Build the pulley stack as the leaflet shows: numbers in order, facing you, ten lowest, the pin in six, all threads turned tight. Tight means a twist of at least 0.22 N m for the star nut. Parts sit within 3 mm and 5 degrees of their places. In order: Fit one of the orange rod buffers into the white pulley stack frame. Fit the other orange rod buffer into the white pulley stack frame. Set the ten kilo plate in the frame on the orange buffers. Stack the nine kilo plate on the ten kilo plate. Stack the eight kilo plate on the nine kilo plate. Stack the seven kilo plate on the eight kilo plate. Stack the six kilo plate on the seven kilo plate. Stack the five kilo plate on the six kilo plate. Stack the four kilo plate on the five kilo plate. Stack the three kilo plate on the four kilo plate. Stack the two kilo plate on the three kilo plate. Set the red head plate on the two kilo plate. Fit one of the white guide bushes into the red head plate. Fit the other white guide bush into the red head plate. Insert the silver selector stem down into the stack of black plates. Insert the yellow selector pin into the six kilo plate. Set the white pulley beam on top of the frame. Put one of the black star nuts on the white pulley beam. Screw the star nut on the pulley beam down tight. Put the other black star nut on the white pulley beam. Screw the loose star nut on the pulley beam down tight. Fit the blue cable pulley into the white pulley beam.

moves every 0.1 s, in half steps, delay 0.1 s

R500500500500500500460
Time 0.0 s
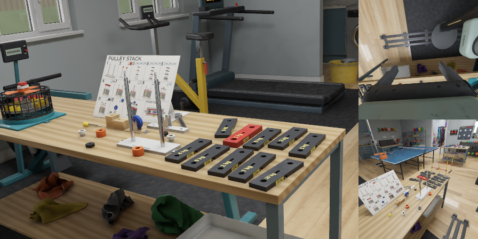C517 R352540547500600500420500560110e286467607

R504498509500500500460
R512496523500500500460
R524496544500500500484
R535498565
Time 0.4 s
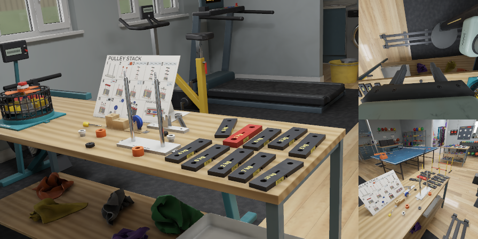C517 R353540550500600500420500560056e285467607

R546502582
R551510593
R555520600504500498500
R555528600508500494500
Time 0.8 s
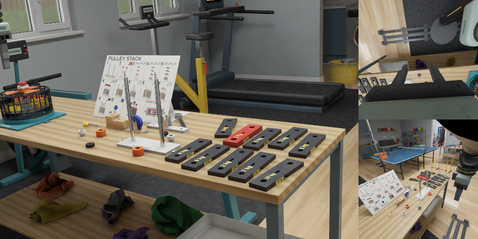C517 R364541569500600500420500560056e284466610

R555534600513500489500
R555538600520500486500
R556544597524500481500
R555548596526500480500
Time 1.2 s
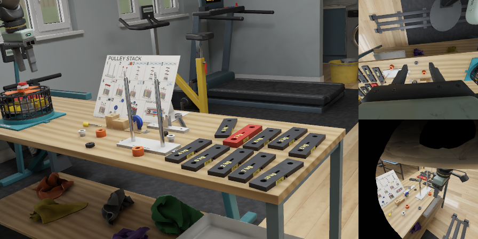C517 R377550594510599514420500560056e289467613

R551550593524500481500
R548552586522500482500
R540546572521500483500
R533540557518500487500
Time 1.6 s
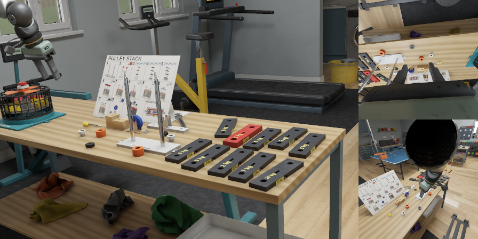C517 R387561613522593530420500560056e295469616

R524528539513500489500
R516518523508500494500
R507508510504500496500
R502504504
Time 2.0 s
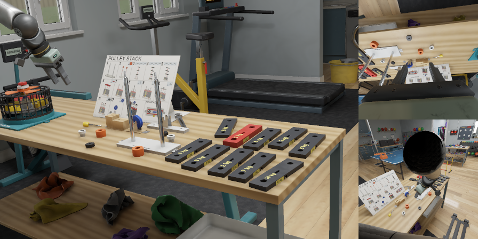C517 R391566619527589536420500561056e298470617

hold
hold
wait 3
R509508513502494499500
R519520529505488497500
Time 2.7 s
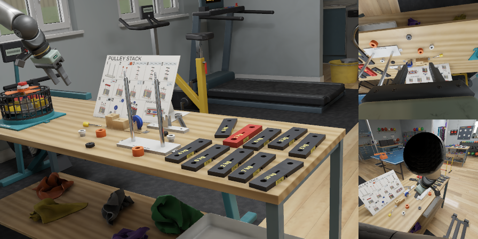C517 R391566619528589536420500560056e298470617

R529540544509480496500
R534556555512474492500
R539572561512470492500
R541582564513470494500
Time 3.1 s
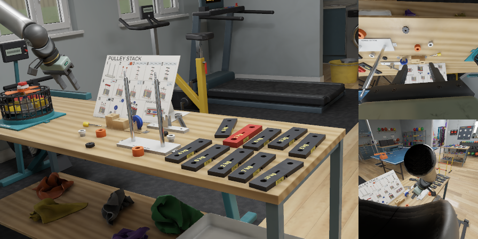C517 R398576630524585547411500546056e313476619

R539588565515472495500
R539590563515472495500
R535590556513472496500e588574505
R530586550513474496500e579576505
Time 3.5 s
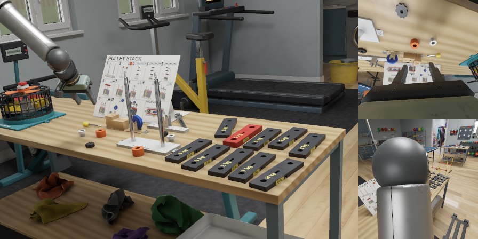C517 R406595644515579560403500525056e333491620

R522574538510482497500
R514560524506490499500
R509542513
R504528504
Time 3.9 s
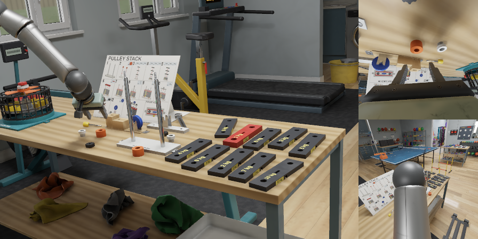C517 R411610651508574566401500513056e343503620

R501512502
R500504500
hold
hold
hold
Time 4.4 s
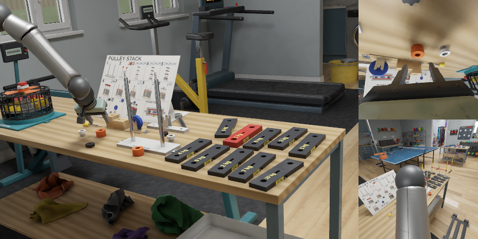C517 R411613651508574566401500513056e344504620

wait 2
R500516500500498500500
R499534498
R499544498
R499544498
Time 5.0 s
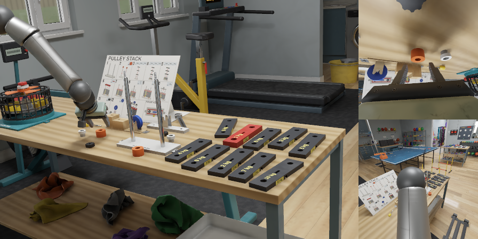C517 R411619651508574566401500512056e347507619

R500538500
R498526501
R500512500
R500504500
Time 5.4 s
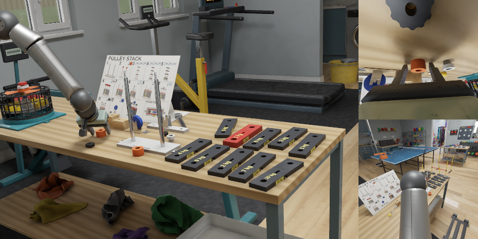C517 R411625651508574566401500512056e349511619

hold
hold
R500500500500500500460
R500500500500500500460
R500500500500500500460
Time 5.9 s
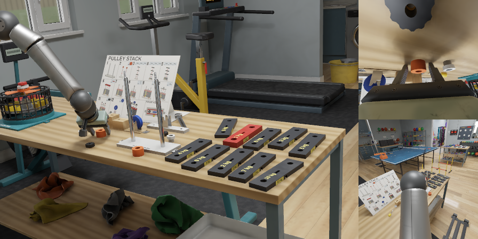C517 R411625651508574566401500512040e349511619

hold
R500492500
R500476500
R500464500
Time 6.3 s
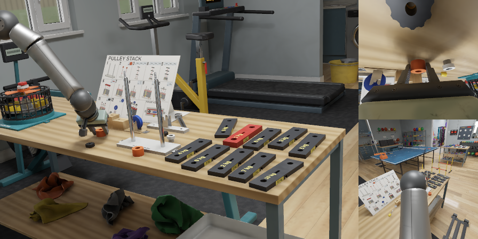C517 R411622651508574566401500512039e348510619

R500462500
R500474500
R500488500
hold
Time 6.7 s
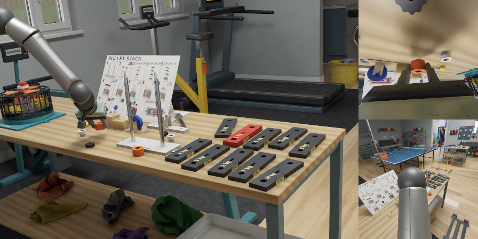C517 R411617651508574566401500512039e346506619

hold
R500482500
R500460500
R504432498
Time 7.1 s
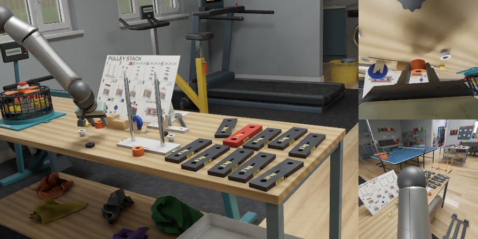C517 R411613651508574566401500512039e344503619

R508410494e465456506
R512394487e460454505
R518386482502502499500e462458499
R528386475502508499500
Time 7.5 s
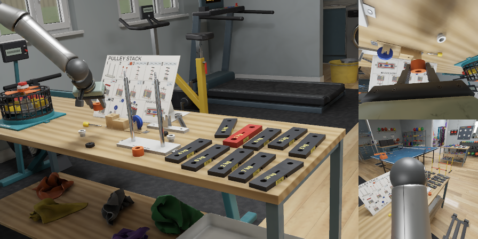C517 R414590648509574566401500513039e336494620

R537388470500514500500
R546394461500518500500
R554402453500522500500
R563412444500526500500
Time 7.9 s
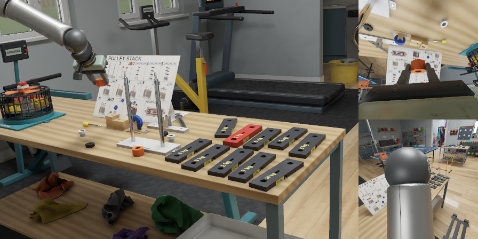C517 R422570642516574565403500524039e331489618

R570422438500530500500
R575438431502532499500
R577456430502534499500
R569478436500532500500
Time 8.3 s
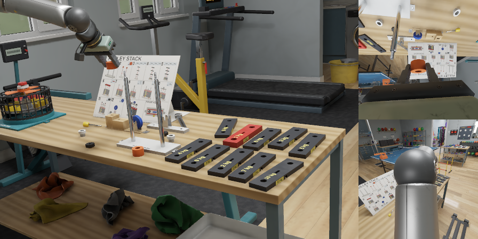C517 R439553625532574559412500548039e335492613

R555496450499526498500
R536510469499516498500
R515516486
R505512497
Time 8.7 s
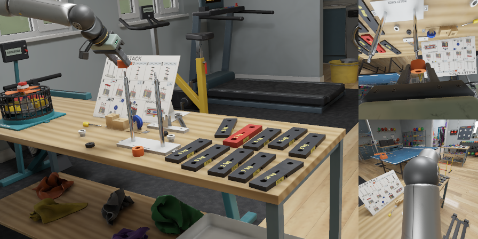C517 R448554618539574554419500559039e339496611

hold
hold
hold
R498502501
R498506501
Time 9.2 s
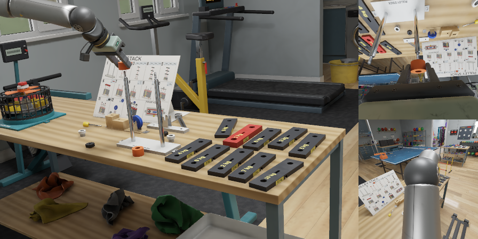C517 R448555618539574554419500559039e339497611

R500508500
R499510498
R499512498
R500510500
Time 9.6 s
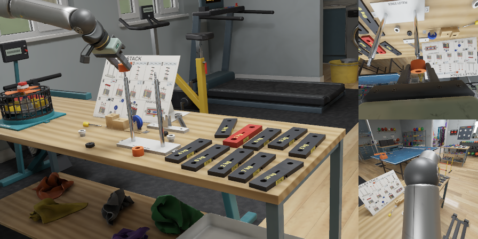C517 R448557618539574554419500559039e339497611

R500510500
R500510500
R500510500
R500510500
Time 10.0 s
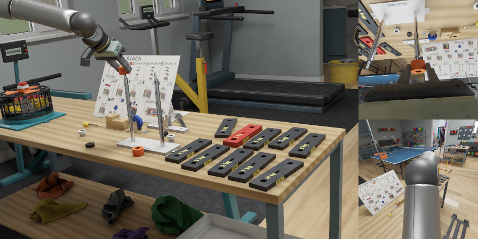C517 R448559618539574554419500559039e339497611

R500510500
R500510500
R500510500
R499510498e504504507
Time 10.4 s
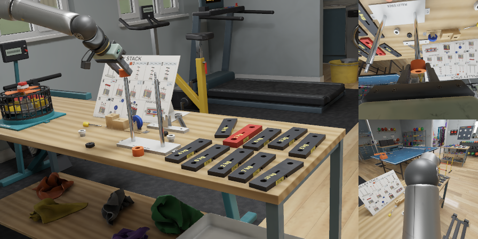C517 R448561618539574554419500559039e340498611

R500510500
R501510502
R500508500
hold
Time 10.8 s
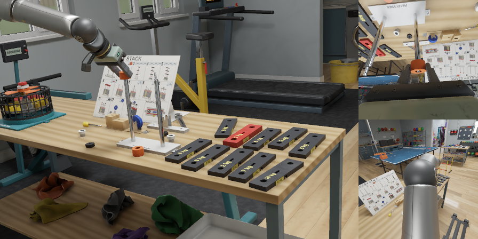C517 R448563618539574554419500559039e340498612

hold
hold
R500516500
R500534500
R500556500
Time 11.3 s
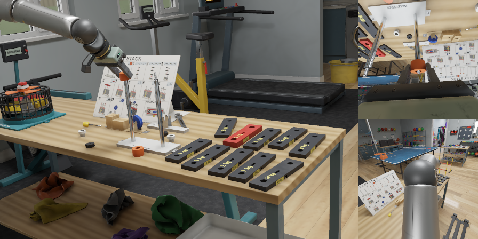C517 R448565618539574554419500559039e341499612

R500572500
R500586500
R500594500
R500594500
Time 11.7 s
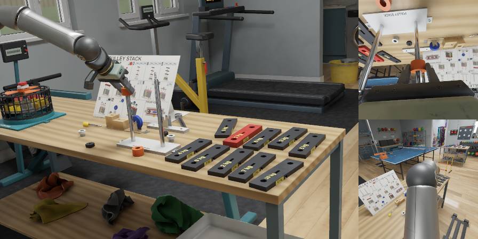C517 R448580618539574554419500559039e344503611

R500594500
R500594500e528544497
R499594498
R500588500
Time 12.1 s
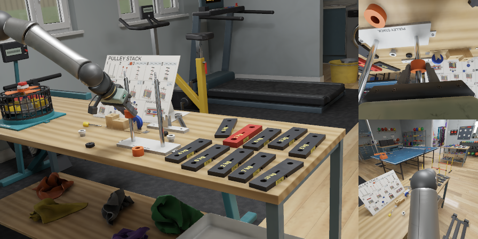C517 R448604618539574554419500559039e351514609

R499576498
R500558500
R500542500
R500526500
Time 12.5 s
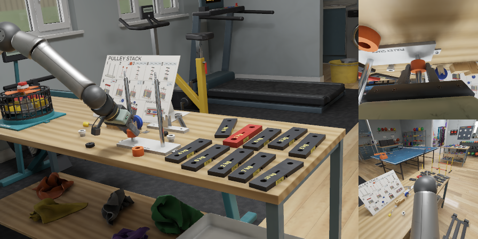C517 R448619618539574554419500559039e355522607

R500516500
R500506500
hold
hold
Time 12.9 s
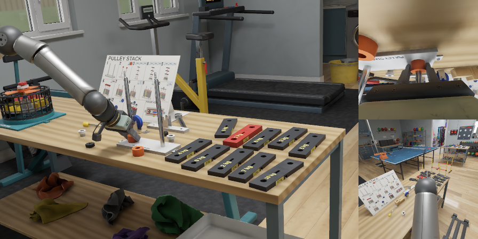C517 R448622618539574554419500559039e356523607

R499502498500500500517
R499500498
hold
hold
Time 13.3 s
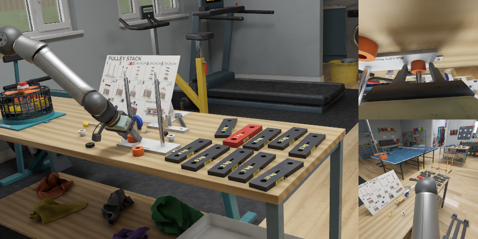C517 R448622618539574554419500559056e356523607

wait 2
R495490494
R489478483
R482464473
R479456463501502502500
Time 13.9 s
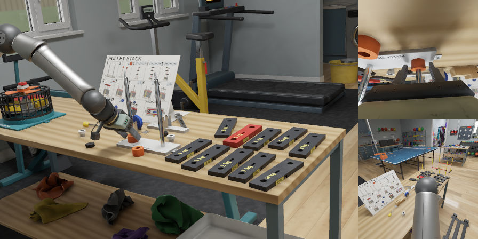C517 R446619616540574554419500559056e355521606

R493452445501512502500
R512460425500522500500
R532478421500530500500e498500487
R544494427500534500500e508516494
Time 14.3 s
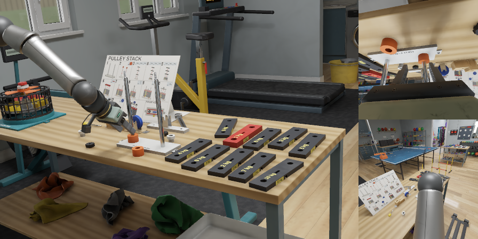C517 R445610604544574550425500566056e351514602

R542508445500532500500
R533514459499528498500
R521514476499518498500
R512512487500510500500
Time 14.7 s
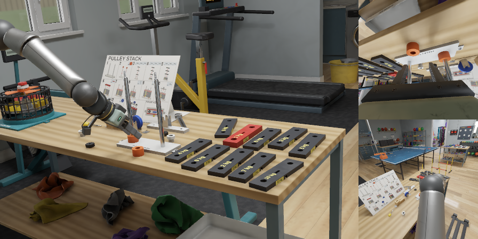C517 R454611592554574539442500581056e353518601

R504508494
hold
R500500500
hold
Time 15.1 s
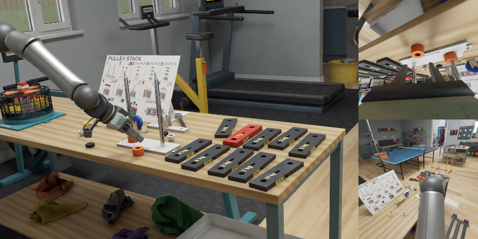C517 R455612590556574536446500584056e354520601

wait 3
R500516500
R500534500
R500546500
R501548502
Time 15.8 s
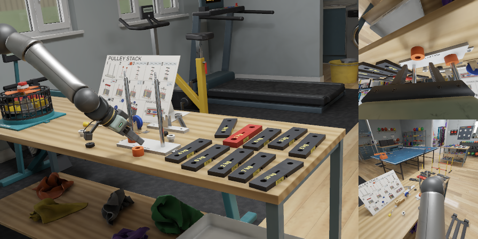C517 R455617590556574536446500584056e355523600

R501540502
R500528500
R500512500
hold
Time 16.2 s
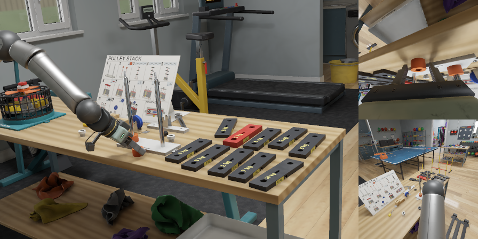C517 R455625590556574536446500584056e356527599

hold
hold
R498500501500500500460
R498500501500500500460
R500500500500500500460
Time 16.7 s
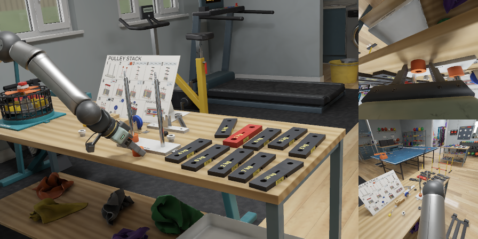C517 R455625590556574536446500584038e356527599

R500500500500500500490
R500490500500500500490
R500474500500500500490
R500464500
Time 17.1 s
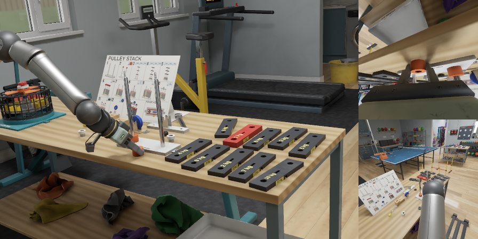C517 R455624590556574536446500584038e356526599

R500464500
R500474500
R500488500
hold
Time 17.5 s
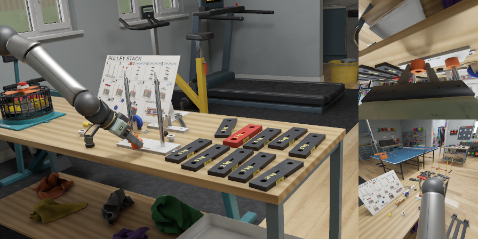C517 R455617590556574536446500584038e354522600

hold
R500482500
R502460499
R503434501
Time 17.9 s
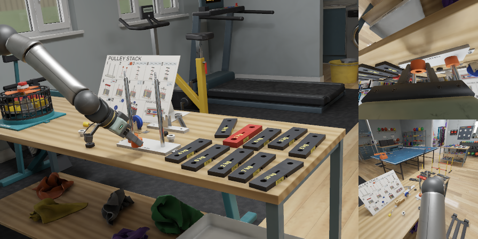C517 R455616590556574536446500584038e354521600

R504414503e481460521
R505394502
R508384503
R513380503
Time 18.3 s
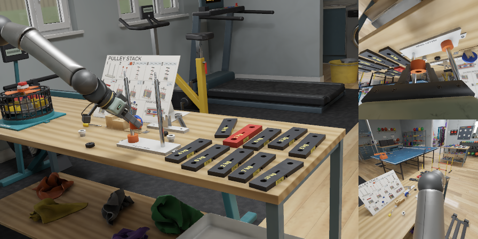C517 R456597590556574536446500584038e350513603

R514380506
R521382510
R529386508500502500500
R544398512500510500500
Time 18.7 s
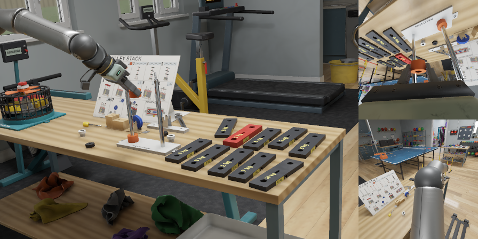C517 R460568592556575536446500584038e346506605

R555414517500518500500
R562450520499520498500
R559484520501518497500
R543508514
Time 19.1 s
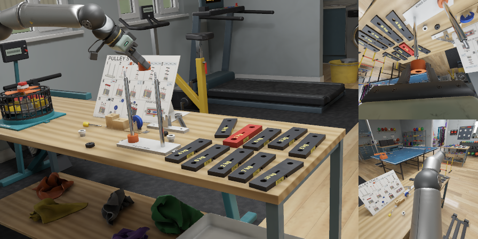C517 R472553595560575528457500590038e352515606

R523514506502504499500
hold
R503504501
hold
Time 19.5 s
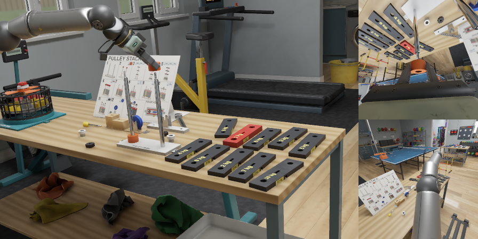C517 R476555597561574527460500591038e354519605

hold
hold
R500504500
R500508500
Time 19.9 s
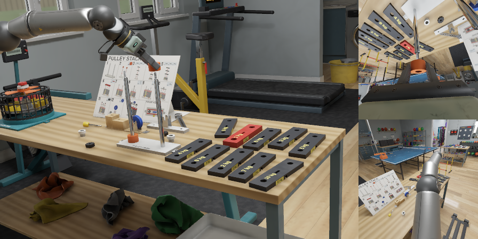C517 R476555597561574527460500591038e354519605

R500510500
R500508500499500498500
R500510500
R500510500
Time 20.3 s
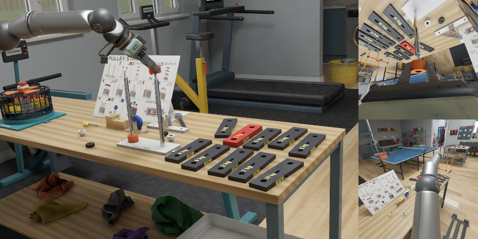C517 R476557597562574527460500591038e354519606

R500510500
R500510500
R500510500
R500512500
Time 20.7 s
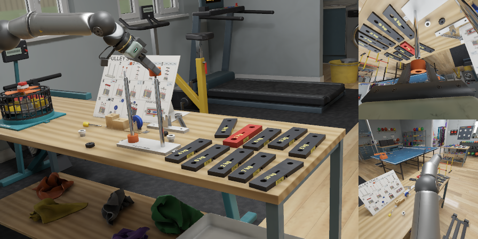C517 R476559597562574527460500591038e353519606

R500510500
R500508500
R500510500
R500510500
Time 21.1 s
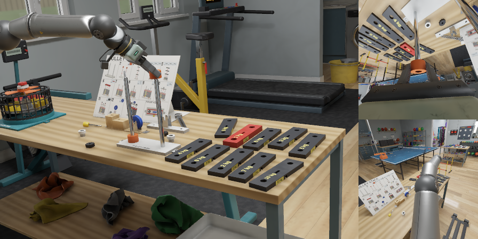C517 R476561597562574527459500591038e354519607

R500510500
R499510498
hold
hold
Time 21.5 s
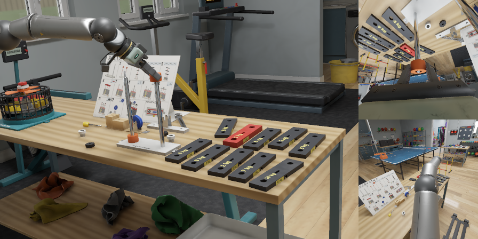C517 R476564597562574527460500591038e354519607

R500500500
hold
R500502500e502504508
R500516500
R501534502
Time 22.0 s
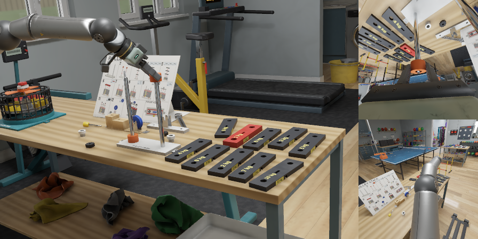C517 R476564597562574527459500591038e354519608

R501554502
R500572500
R500588500
R500592500
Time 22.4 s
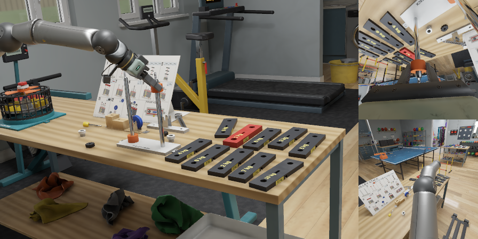C517 R477575597562574527460500591038e355521608

R500592500
R499594498
R499594498
R500594500
